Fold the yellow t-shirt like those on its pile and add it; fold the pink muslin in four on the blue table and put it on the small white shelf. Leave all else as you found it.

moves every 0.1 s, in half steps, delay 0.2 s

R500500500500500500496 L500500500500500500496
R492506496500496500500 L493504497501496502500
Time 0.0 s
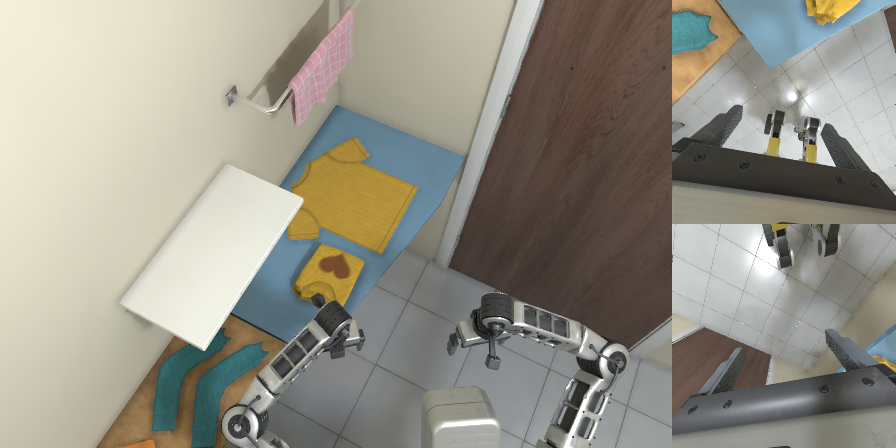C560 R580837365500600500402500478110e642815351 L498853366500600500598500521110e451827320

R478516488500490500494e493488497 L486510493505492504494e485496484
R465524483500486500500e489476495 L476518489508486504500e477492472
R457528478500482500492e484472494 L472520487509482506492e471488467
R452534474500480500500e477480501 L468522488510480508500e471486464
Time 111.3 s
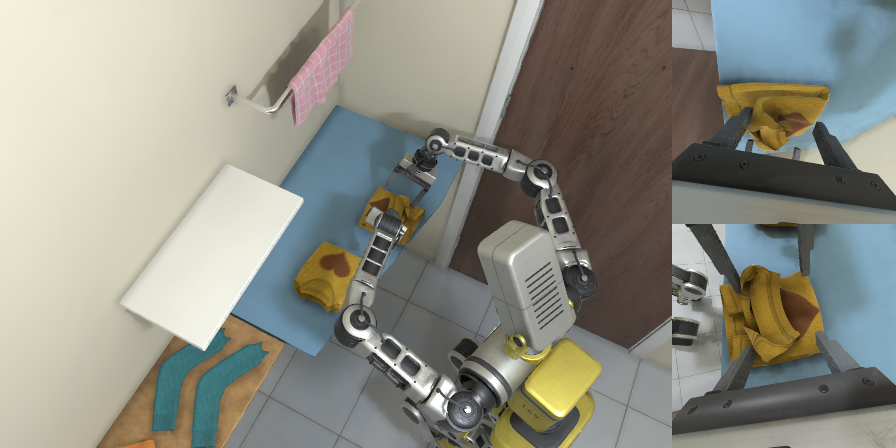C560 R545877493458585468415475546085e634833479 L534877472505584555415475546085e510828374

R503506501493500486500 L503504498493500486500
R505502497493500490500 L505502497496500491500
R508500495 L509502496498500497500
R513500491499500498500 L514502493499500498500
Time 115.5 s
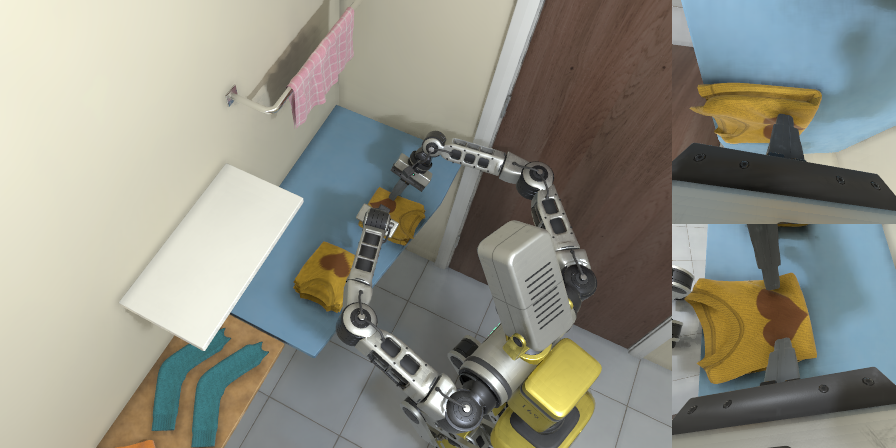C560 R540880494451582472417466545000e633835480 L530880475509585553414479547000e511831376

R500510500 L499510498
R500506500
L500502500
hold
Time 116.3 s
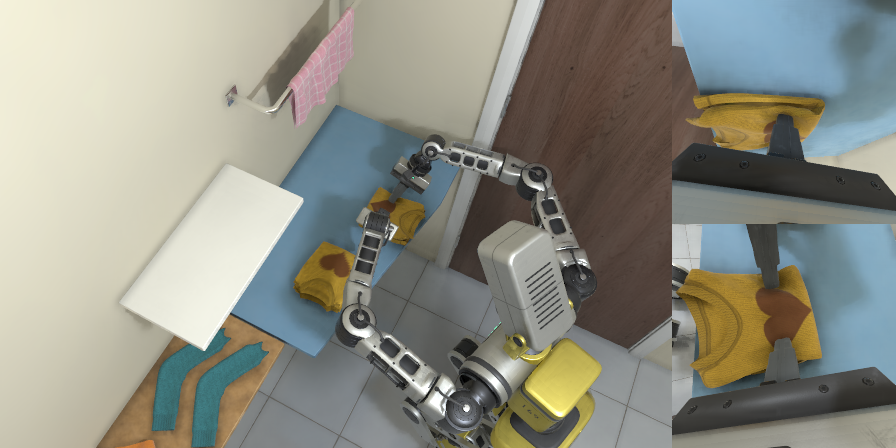C560 R540883494451582472417466545000e633837480 L530883475508585553414479547000e510833376

R503502493500504500500 L499502496500504500500
R505500489500506500500 L500500493500506500500
R506500487500506500500e516488502 L502500492500506500500
R506500487500508500500 L502500489500508500500
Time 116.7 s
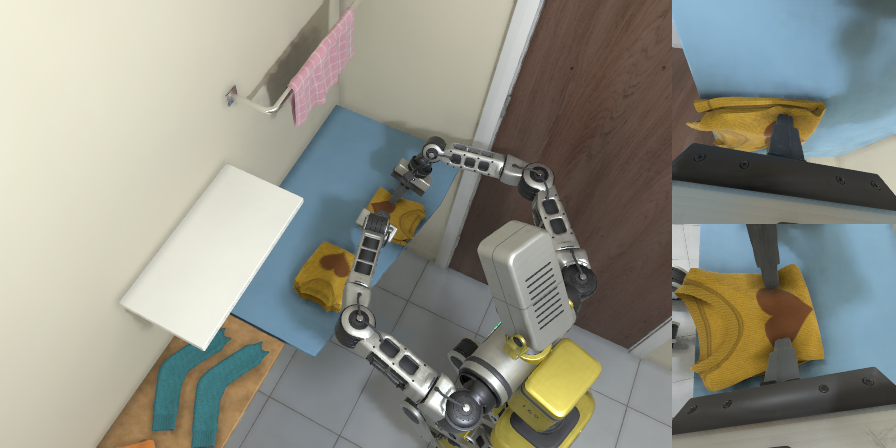C560 R541884494450582472418466546000e634837480 L530884475509585553415479548000e510833375

R506500484500510500500 L501500487500510500500
R508500483500510500500 L501500487500510500500
R508500483500510500500 L501500487500510500500
hold
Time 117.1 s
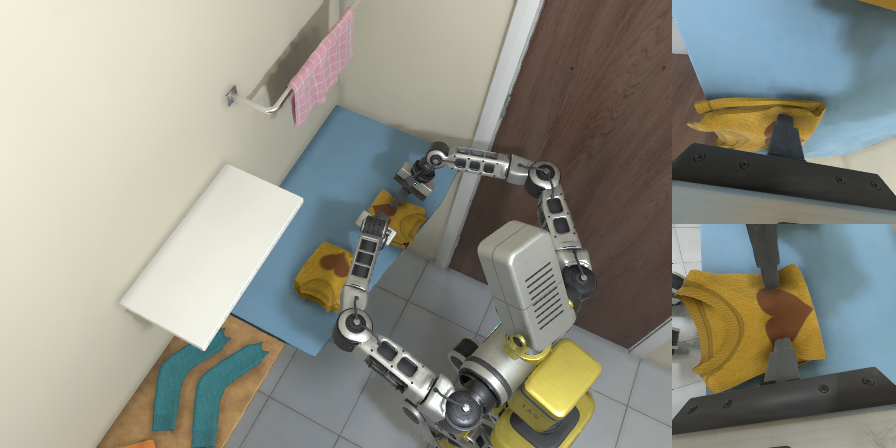C560 R542884490448582476421466552000e638835480 L530884472512585552418479554000e508834373

hold
R500500500
hold
hold
hold
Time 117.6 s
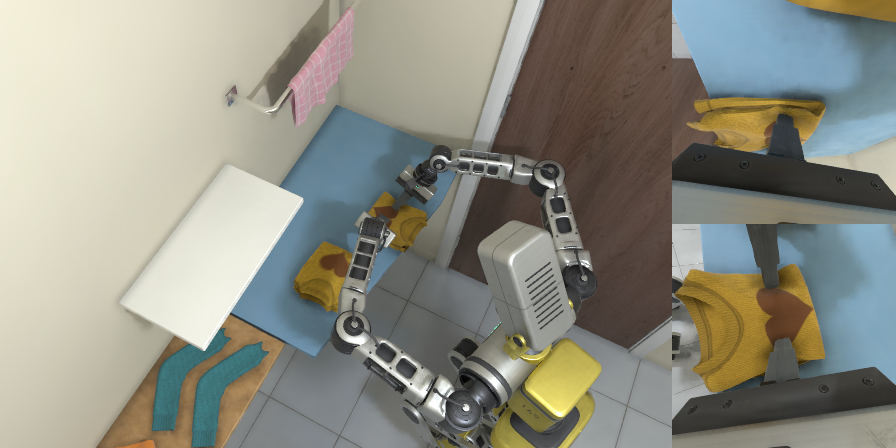C560 R543884489448582478423466554000e641834481 L530884471514584552420479556000e507834372

R503502493500504500500 L501502494500504500500
R506502487500506500500 L501502490500506500500
R506500484500508500500 L501502487500508500500
R508500483500510500500 L503500486500510500500
R508502483500510500500 L503500486500512500500
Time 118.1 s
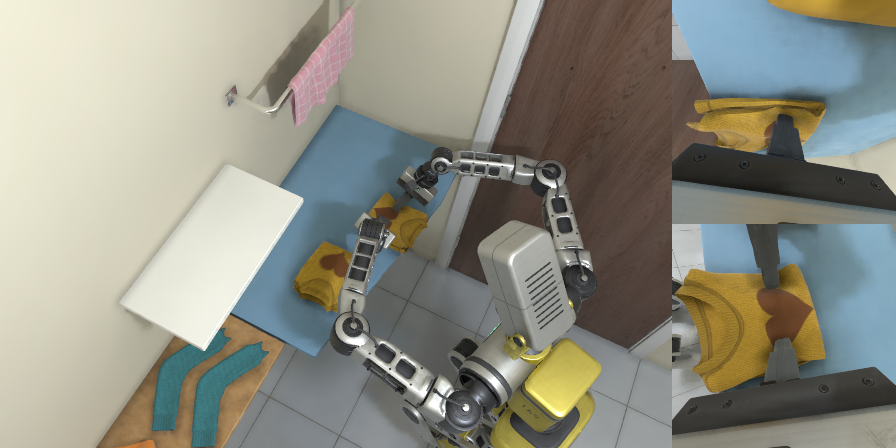C560 R544884487447582479424466556000e642834481 L530885470515584551421479558000e507835371

R508500480498510501500 L501500487500510500500
R508500480498510501500 L501500487500510500500
R507500481500510500500 L503500486500510500500
R507500481500510500500 L502500484498510501500
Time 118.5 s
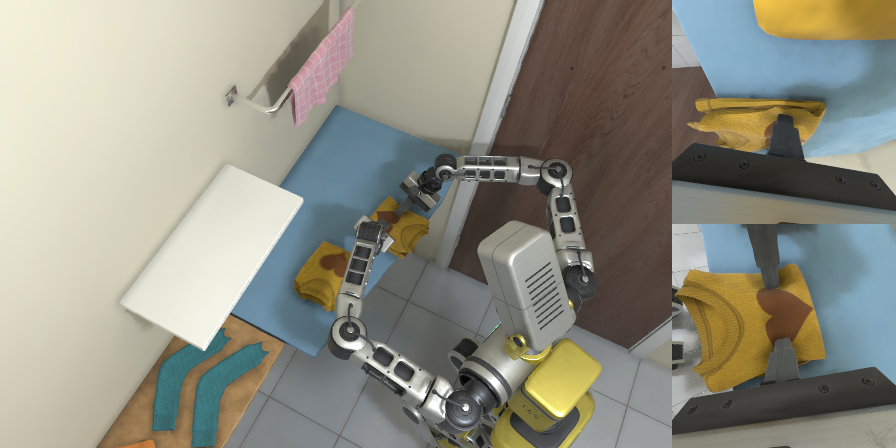C560 R545884484446582483428465561000e646832481 L531885467519584550426479563000e505836369

R508500483500510500500 L501502487498510501500
R508500483500510500500 L501500487500510500500
R507502481499510498500 L501500487500510500500
R506500484499508498500 L502500489500508500500
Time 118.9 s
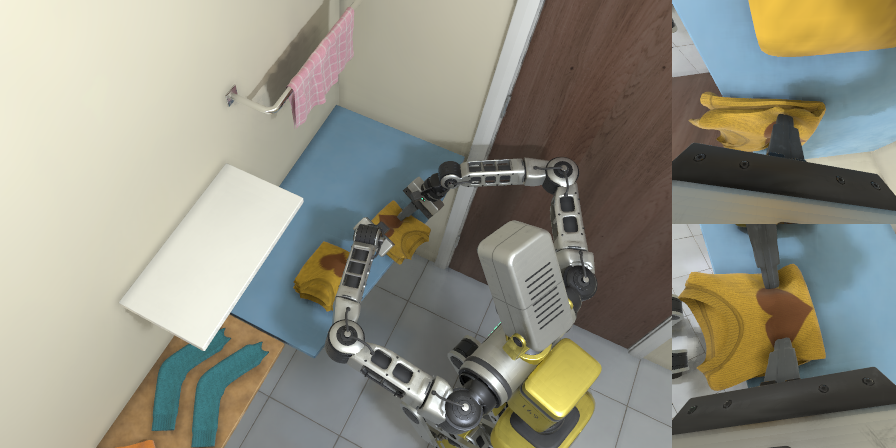C560 R547884480444582487433465566000e649830480 L531885464522585548430479569000e504836367

R506500487500508500500 L503502491499508498500
R504500488500506500500 L502502492499508498500
R504500488500506500500 L500500493500506500500
hold
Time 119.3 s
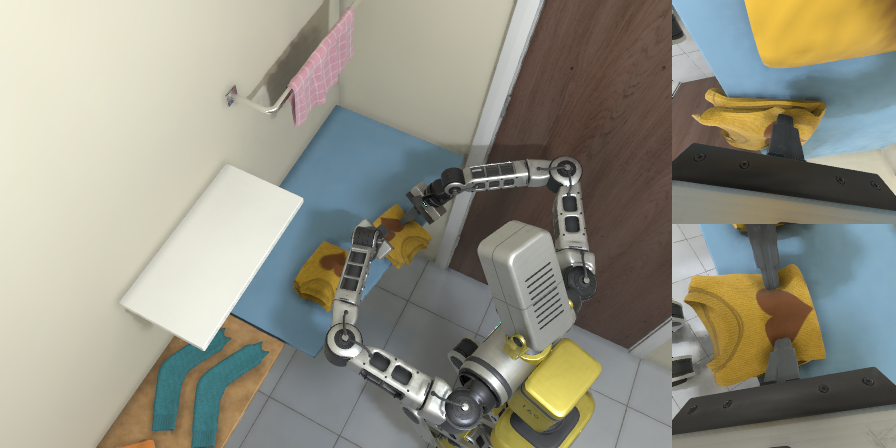C560 R548884476444582491438466571000e651829480 L532885462526585547436479574000e503837365

hold
hold
hold
hold
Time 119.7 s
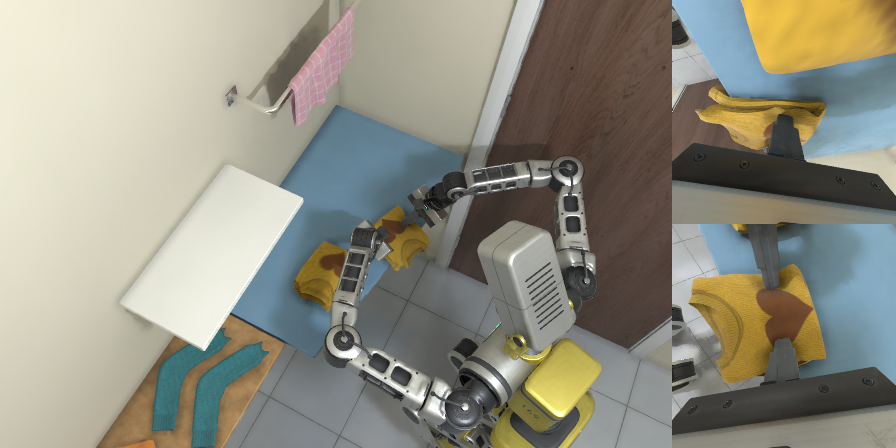C560 R549884474443582492440466573000e651828480 L532885461527585546438479575000e502838365

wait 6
L501486497
L499472496
L501464494
L501468494500500500514
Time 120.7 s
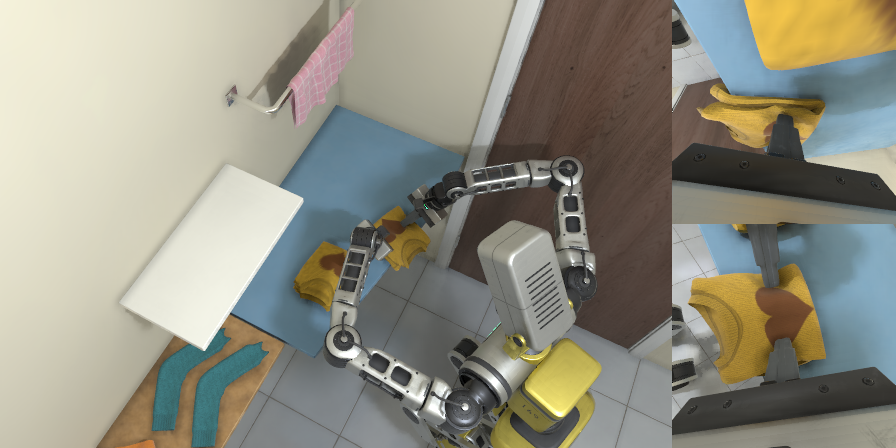C560 R549884474443582492440466573000e651828480 L532883460527585546438479575000e502837365

L502474492499500506507
L501484490499498510503
L502488489500498514500
L505488485501498516506
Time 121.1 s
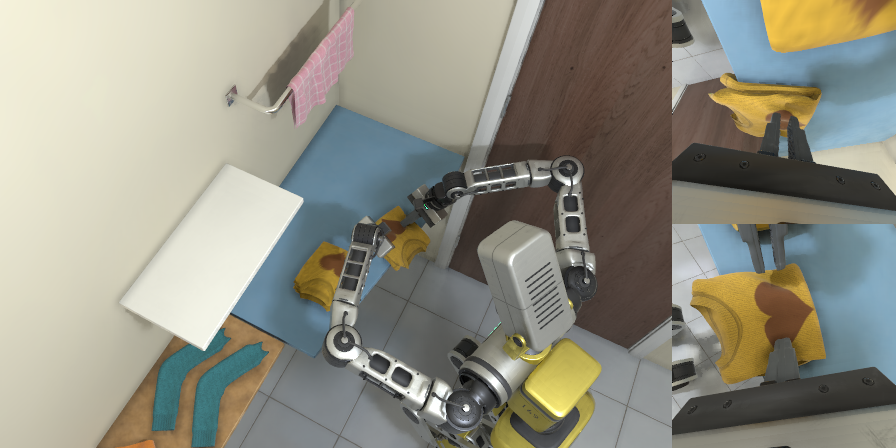C560 R549884474443582492440466573000e651828480 L532877459526585546438478575012e502834364

L508488483499496517500e504464492
L510490479498496518505
L513488477498496518500
L516490473499496520507
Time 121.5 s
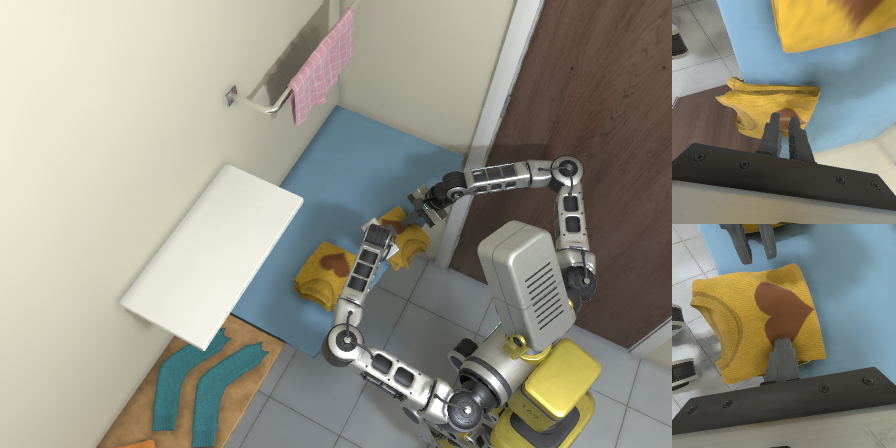C560 R549884474443582492440466573000e651828480 L533874456513588546439470574019e503828362

L517492472499496520500
L518492474499496520506
L521492474500496522500
L522494476500496522507
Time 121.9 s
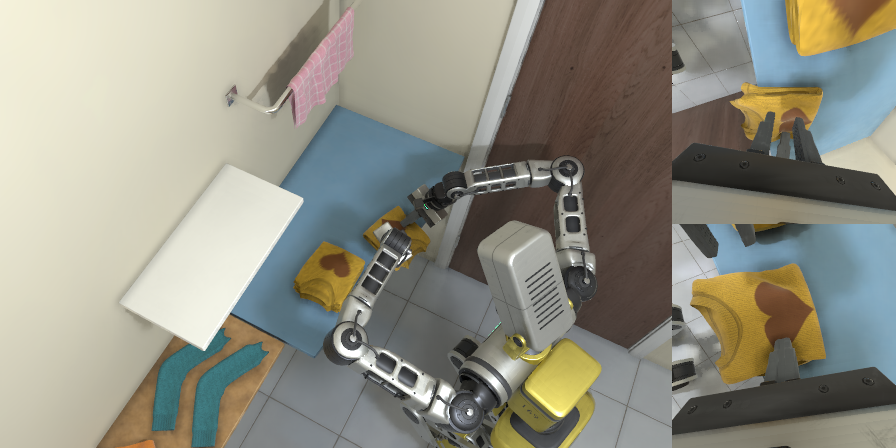C560 R549884474443582492440466573000e651828480 L536872451501589546442463572026e504820361

L522496476498496523500
L520498480500496522507
L523498485506496520500
L524498489509496518509
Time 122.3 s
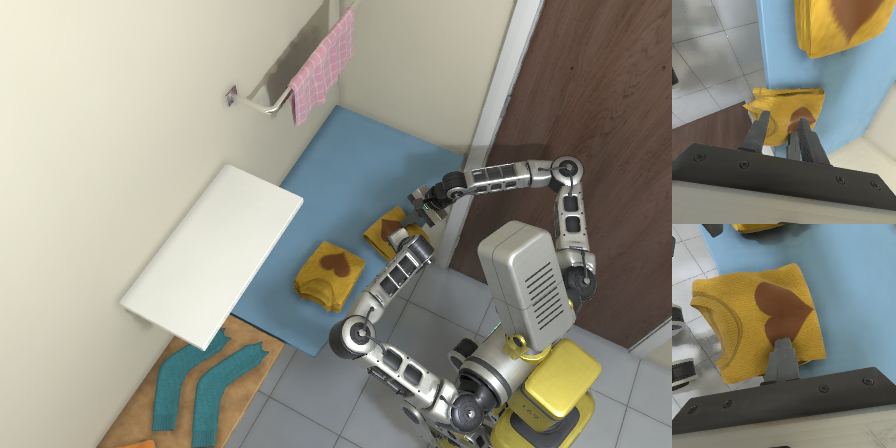C560 R549884474443582492440466573000e651828480 L541871445483588545447453571046e508814362

L527502490514496517500
L528504491515494516507
L529508493517494515500
L530510495517496515508
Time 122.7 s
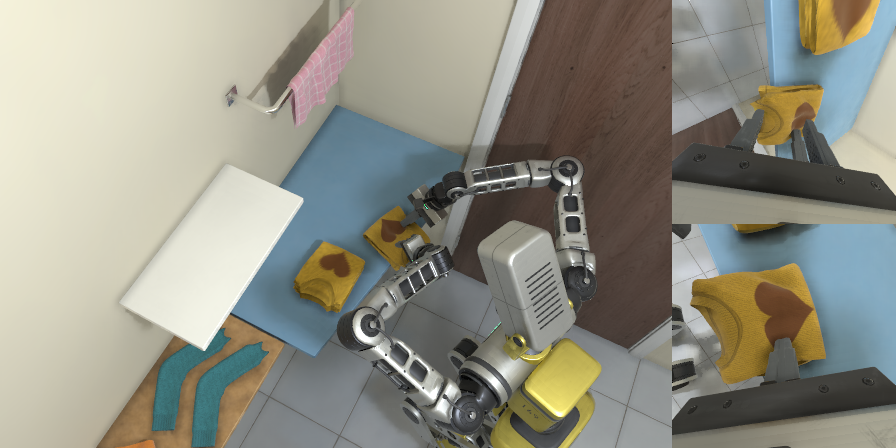C560 R549884474443582492440466573000e651828480 L546871442470580551452441565062e512809365

L528512496515496516500e537486535
L528512499514494515507
L526514500514494515500
L523516499514496515507
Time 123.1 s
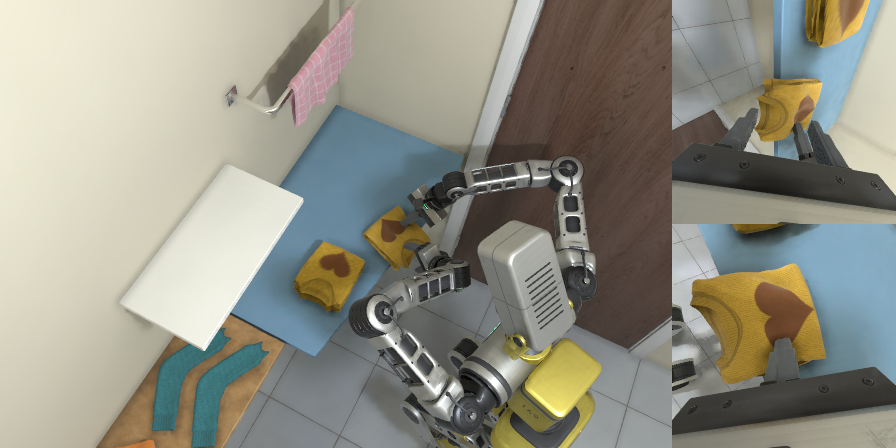C560 R549884474443582492440466573000e651828480 L553873441459569559457428555077e519806371

L518516502514496515500
L515518505514496515506
L511518505513496513500
L506518506513496513500
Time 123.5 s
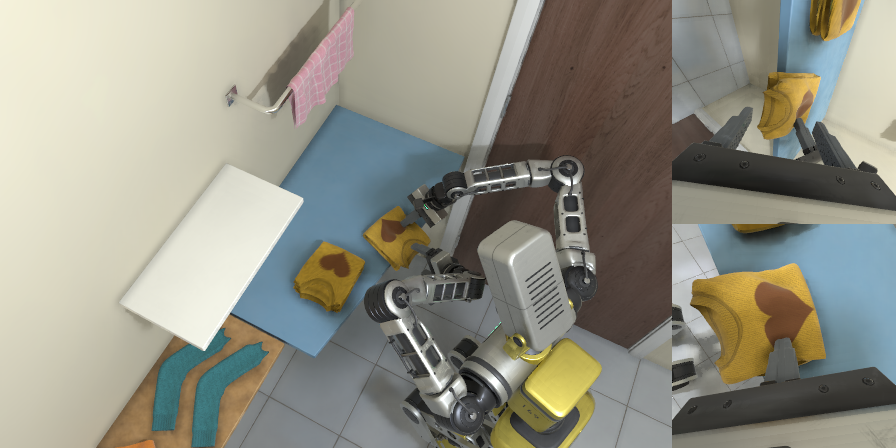C560 R549884474443582492440466573000e651828480 L557876441450558565464418545090e528806380

L503520508512498511500
L501522509512500511506
L501524509514500510500
L501526509513500508500
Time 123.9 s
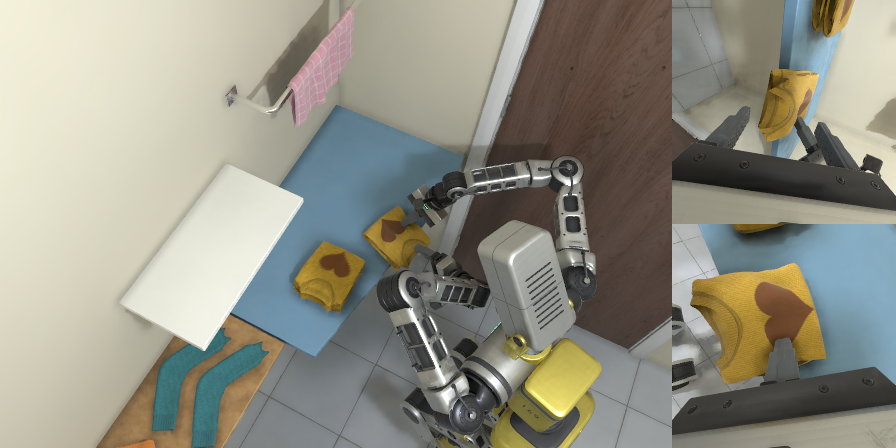C560 R549884474443582492440466573000e651828480 L558880443444547568471411536096e535810387

L498528508510500508500
L496528508508500509504
L496526508508500509500
L497522507509500506500e510530515
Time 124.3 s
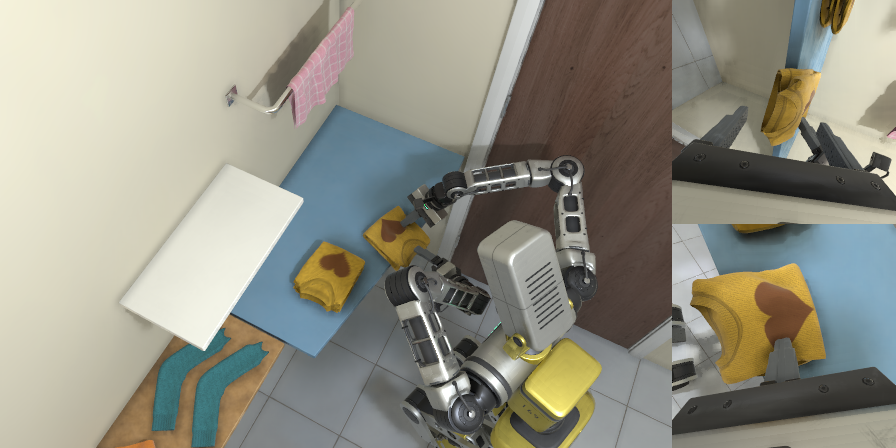C560 R549884474443582492440466573000e651828480 L558886445441536572477407528100e540815392

L499512506e501522509
hold
L500500500
hold
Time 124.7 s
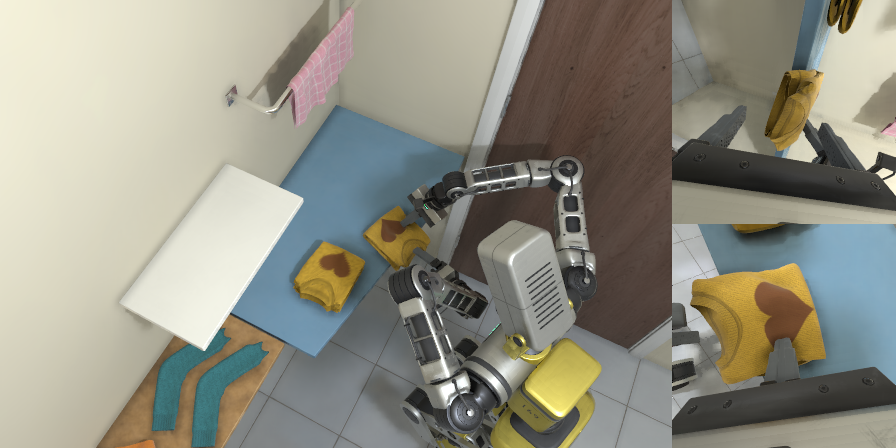C560 R549884474443582492440466573000e651828480 L558890446440531574480405524100e542820395

hold
L494500509
L489500519
L485500524
L485500522e482508495
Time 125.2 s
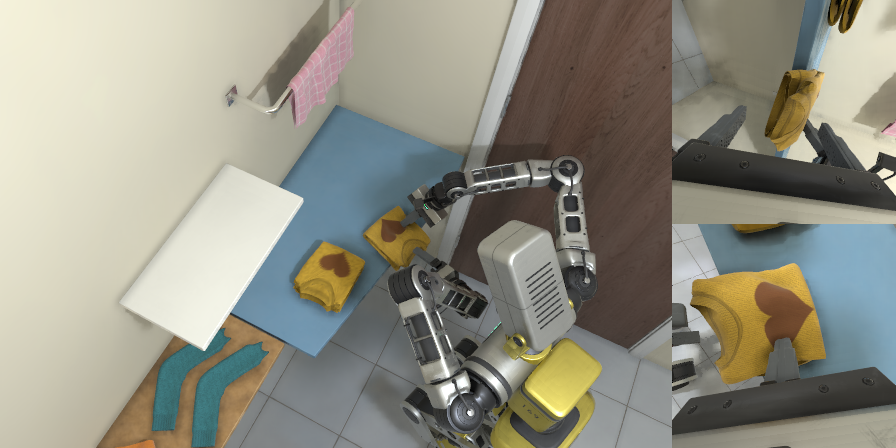C560 R549884474443582492440466573000e651828480 L557890447440531574480405524100e542820395

L485500522e478516495
L487502520e481516496
L487500520e486508497
L487500520
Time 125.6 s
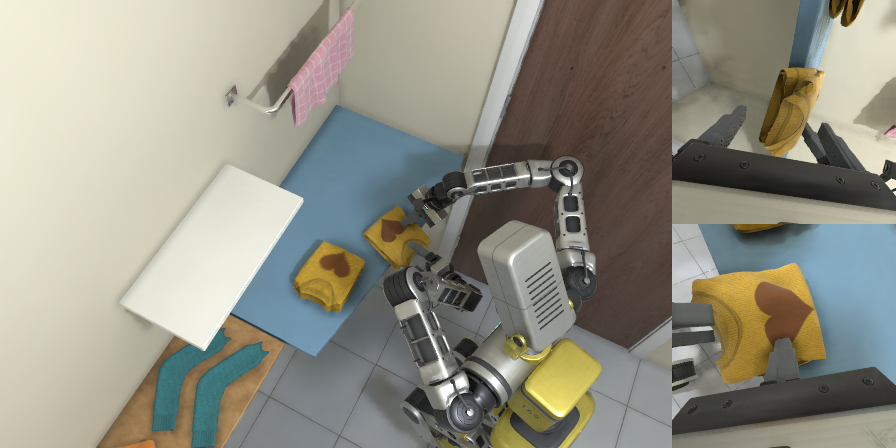C560 R549884474443582492440466573000e651828480 L554890452440531574480405524100e539822394

L484498520
L483500521
L483498521
L483498521
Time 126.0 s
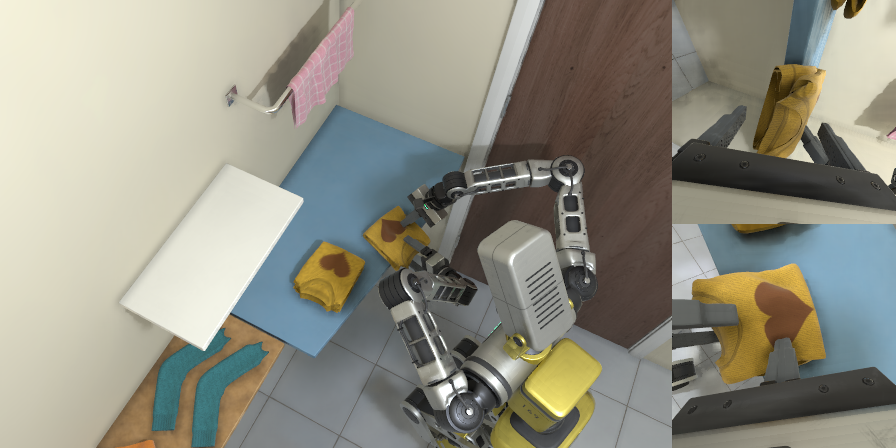C560 R549884474443582492440466573000e651828480 L551890456440531574480405524100e537823394

L485496517
L488496515
L494496509
L496496505500500500494
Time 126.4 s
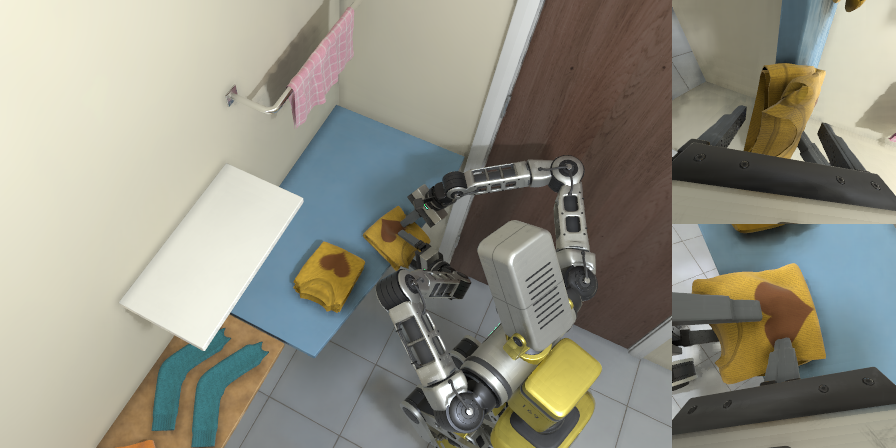C560 R549884474443582492440466573000e651828480 L548890460440531573480405524100e535823393

L498496501
L500496500500500500495
L502496496
L502494496500500500496
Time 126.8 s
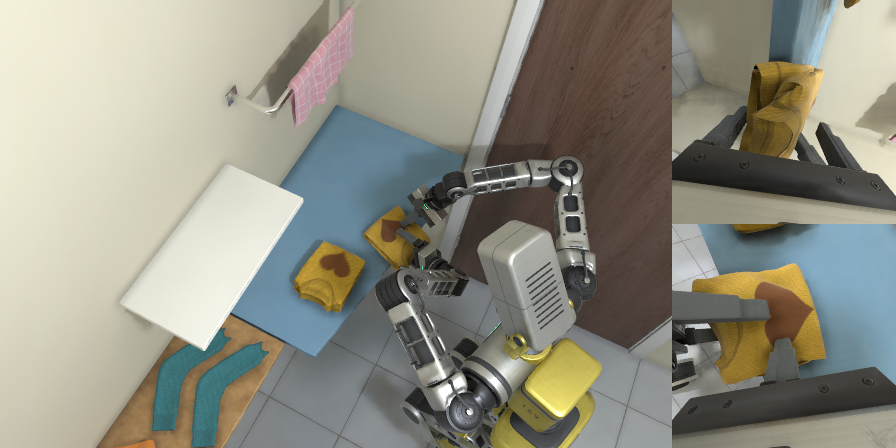C560 R549884474443582492440466573000e651828480 L546889462440531574480405524094e535823393

L502494496
L503496498500500500496
L504498495
L507498493500500500496
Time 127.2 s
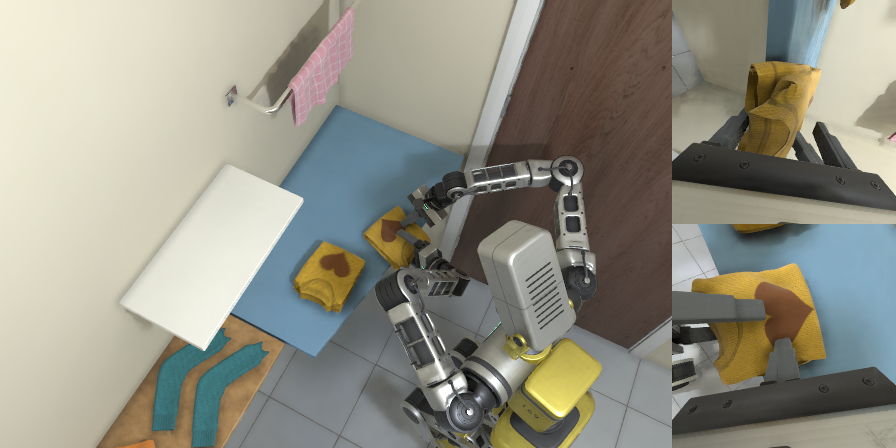C560 R549884474443582492440466573000e651828480 L547888461440531574480405524085e535822392

L506498491
L507496493500500500495
L504496495
L502496496501500502494
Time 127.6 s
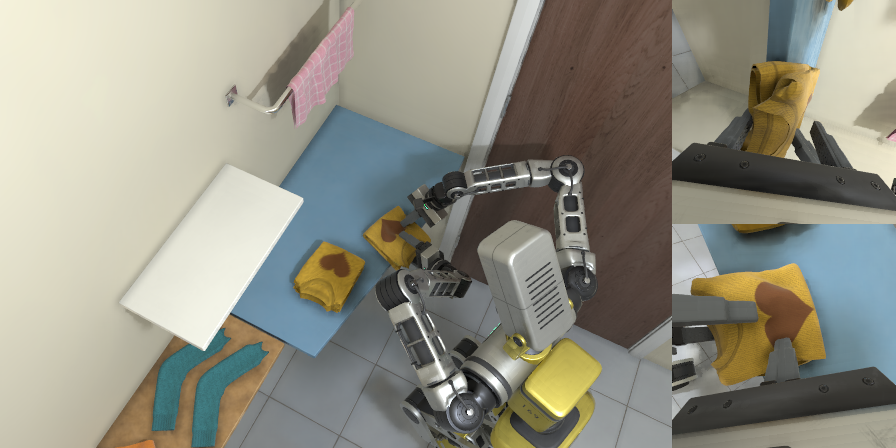C560 R549884474443582492440466573000e651828480 L548887460440531574480405524077e535821392

L502496496
L503494498501500502495
L503494498
L502496499501500502494
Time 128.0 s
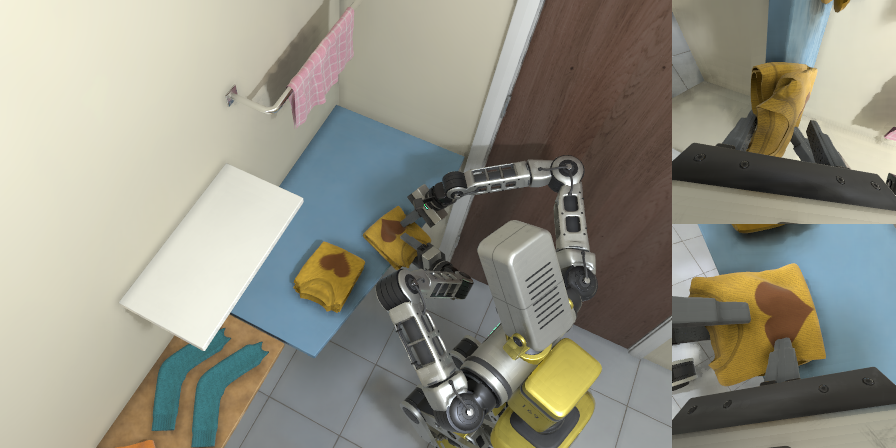C560 R549884474443582492440466573000e651828480 L549886459440530574481405523066e535821392

L501494497
L501494497501500502494
L502494499503500501500
L500494500503500501500
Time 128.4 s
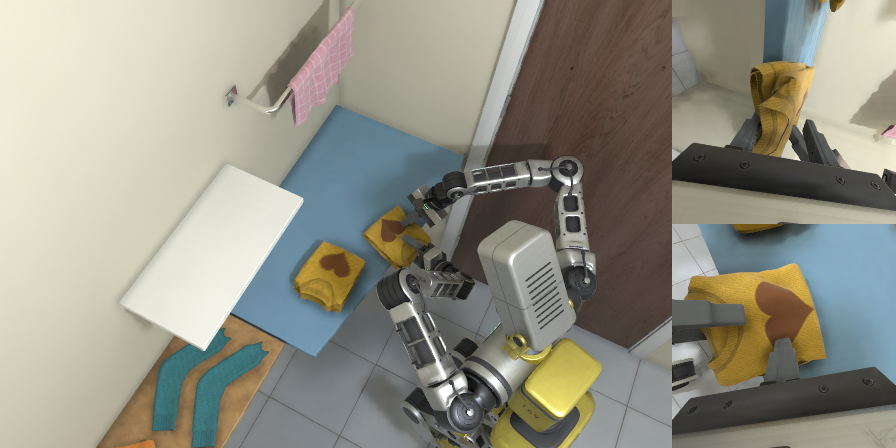C560 R549884474443582492440466573000e651828480 L549885458439529574482404523055e536820392

hold
hold
hold
hold
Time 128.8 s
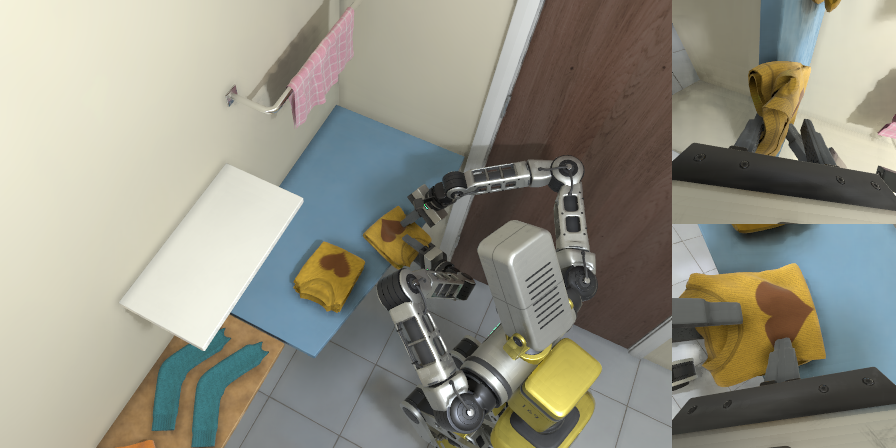C560 R549884474443582492440466573000e651828480 L549884458439528574482404521049e536820392

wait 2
L502506499500500500490
L503512498500500500480
L503512498
L503510498500500500490
L502512496
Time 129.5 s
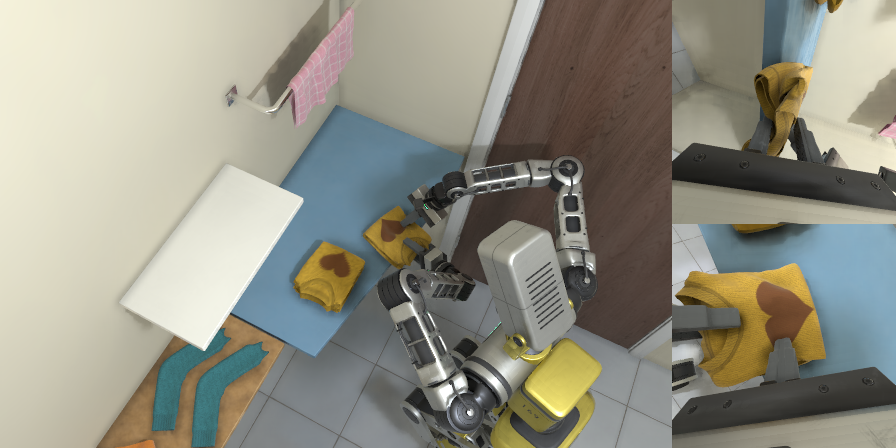C560 R549884474443582492440466573000e651828480 L550885458439528574482404521029e536821393

L502512496500500500490
L501510497
L502508499
L502506499
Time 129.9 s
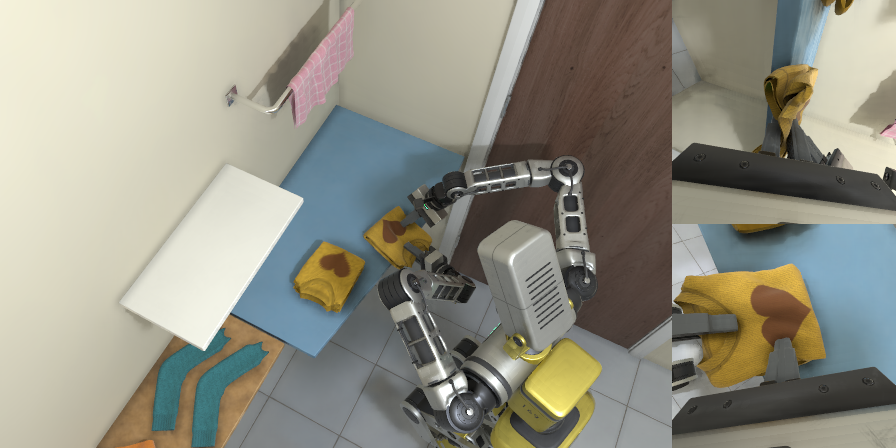C560 R549884474443582492440466573000e651828480 L550887457439528574482404521010e536822394

hold
hold
L500504500498500501495
L500504500498500501495
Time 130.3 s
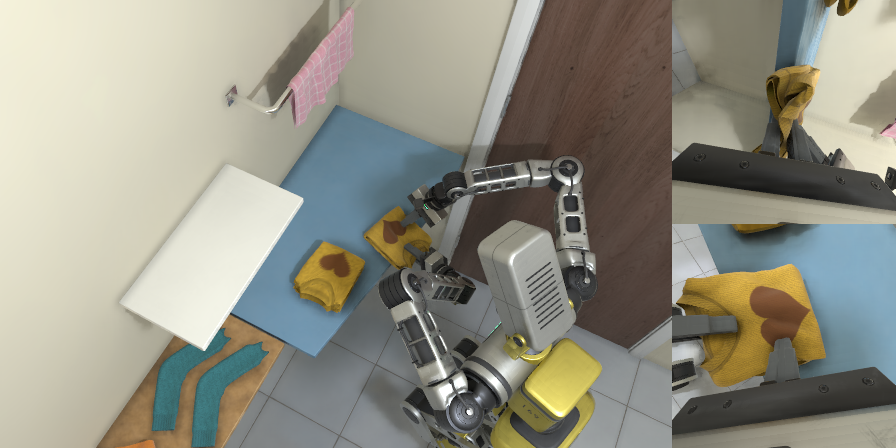C560 R549884474443582492440466573000e651828480 L550888457439527574483404521010e537823394

hold
hold
L502506499498500497500
hold
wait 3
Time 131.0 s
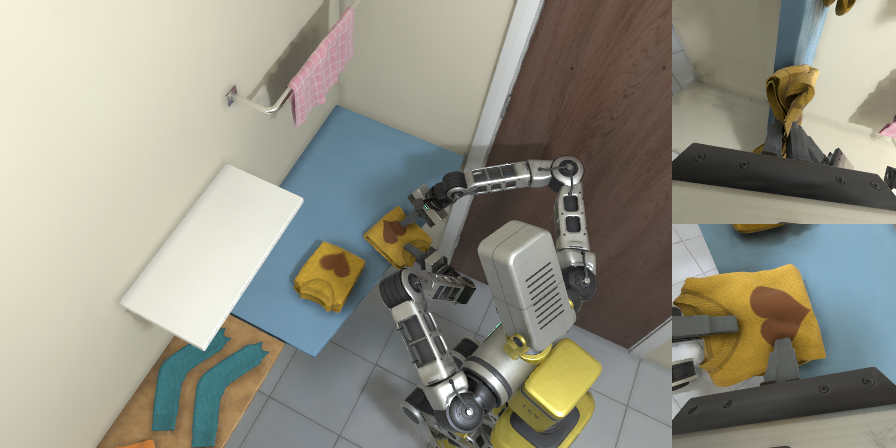C560 R549884474443582492440466573000e651828480 L550888457439526574483404520007e537823394

hold
R502490503 L501504497
R506478506 L501502497
R508468509
R509466511 L502502499
R508466516503496498500
R510470519506492494500e501482494
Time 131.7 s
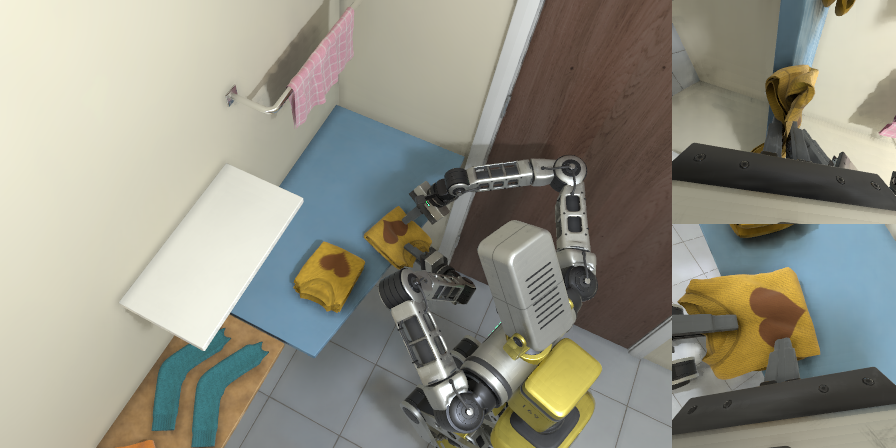C560 R550881475443582492440466573000e653827479 L550888457439527574483404520007e537823394

R511472524507490493500 L500498500
R510470527509488492500 L498492501496500498500
R509470532511488491500 L498486501
R509472535511488491500 L498480501496500498500
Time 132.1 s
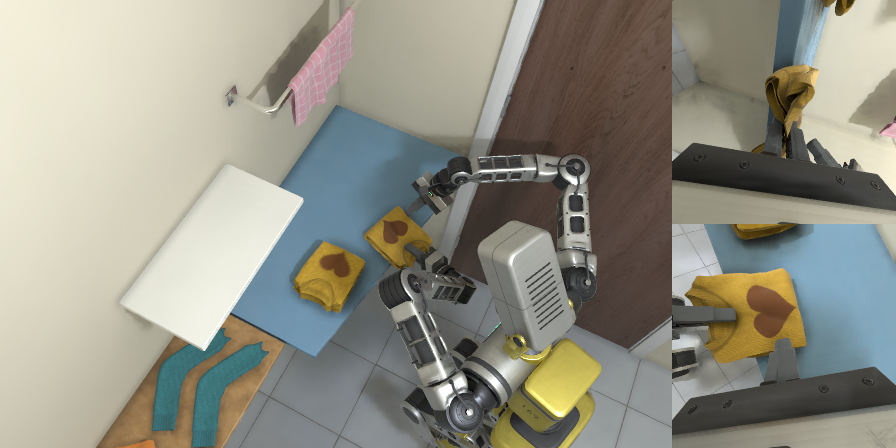C560 R552874479446584492437465569000e653824478 L550888457439527574483404521007e537823394

R508474538512486492500 L499476503498500497500
R507478541510486493500 L498474504498500497500e494474487
R506482542509488492500 L498472504495500496500
R504486543509490492500 L496470505495500496500
